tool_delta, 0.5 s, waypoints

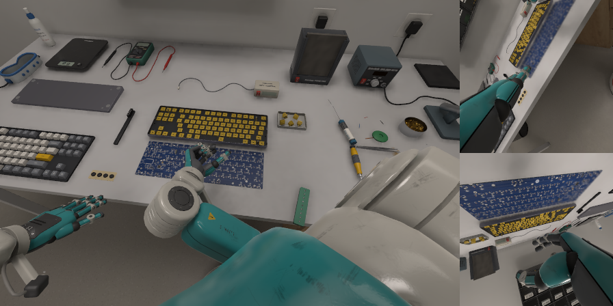R -20 332 224, 72 9 69, -61 56 57, 40, tips 10 7 82, 15 60 83, 4 55 83, -6 27 43, -14 26 39. L -255 363 68, -3 99 -12, -25 -12 -96, 20, tips 37 -68 49, 18 -95 64, 3 -101 68, -11 -95 64, -26 -79 58. Head -38 56. Camera 476, 0 83 56, 100 0 0

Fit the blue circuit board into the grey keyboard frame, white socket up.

R537531431469439446491t500503500i500492499m500496500r500499500l500500500 L500500500500500500501t500500500i500500500m500500500r499500500l500499498
